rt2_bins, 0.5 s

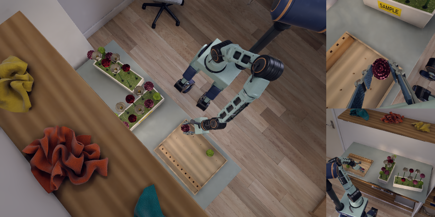R 484 138 76, 35 -35 -87, -71 -71 0, 48. Base. Camera 647 80 1260, -13 -12 -98, -66 75 0

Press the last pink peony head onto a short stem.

0 155 68 187 128 127 115 171 128 128 128
